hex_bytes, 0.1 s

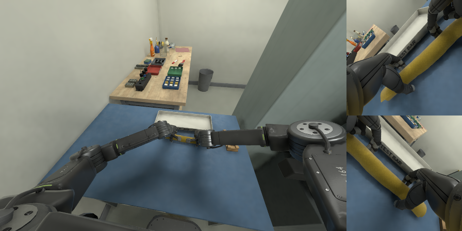R 138 590 382, -3 100 0, 11 0 99, 47, tips 12 9 104, 20 69 105, 5 70 105, -8 34 55, -18 33 50. L -1 590 413, 3 100 -1, -31 0 -95, 47, tips 13 -9 105, 20 -69 106, 6 -69 105, -8 -34 56, -18 -33 50. Base. Camera 605, 0 70 71, 100 0 0

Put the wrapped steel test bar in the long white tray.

8047F580180080080069E80080080080080080080080080080080080080080080080080080080080080068B800800800800800800800800800800800800800800800800800800
